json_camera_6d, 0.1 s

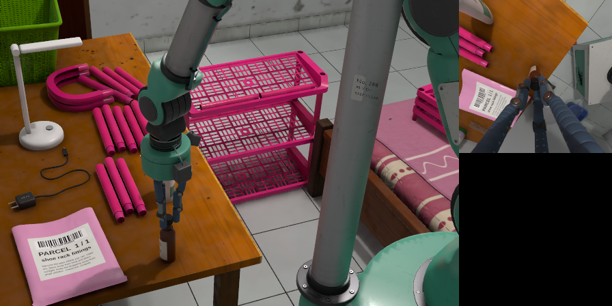R -134 138 1496, -4 80 60, 99 -3 11, 22. Camera 1131, 4 -80 -59
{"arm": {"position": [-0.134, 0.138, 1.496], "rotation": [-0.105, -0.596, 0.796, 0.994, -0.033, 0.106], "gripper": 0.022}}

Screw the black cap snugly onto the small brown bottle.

{"arm": {"position": [-0.135, 0.140, 1.498], "rotation": [-0.105, -0.596, 0.796, 0.994, -0.033, 0.106], "gripper": 0.012}}
